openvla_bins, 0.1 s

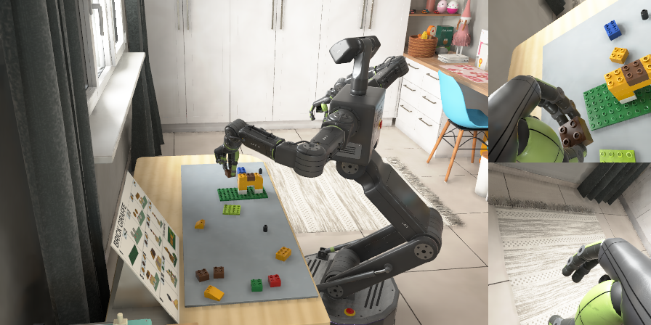R 395 -231 2572, -2 92 39, -80 -25 55, 50, tips 15 14 124, 24 79 125, 6 79 126, -10 40 66, -21 39 60. L -50 32 1802, 0 92 39, 39 36 -85, 26, tips 15 -26 124, 24 -66 125, 5 -66 125, -10 -43 56, -22 -42 51. Base. Camera 911, 1 -92 -40

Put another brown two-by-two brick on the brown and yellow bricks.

128 128 128 128 128 128 131 128 128 128 128 128 128 128 128 128 128 128 128 128 128 128 136 123 144 127 139 132 29 128 128 128 128 128 128 128 128 128 128 128 128 128 128 128 128 128 128
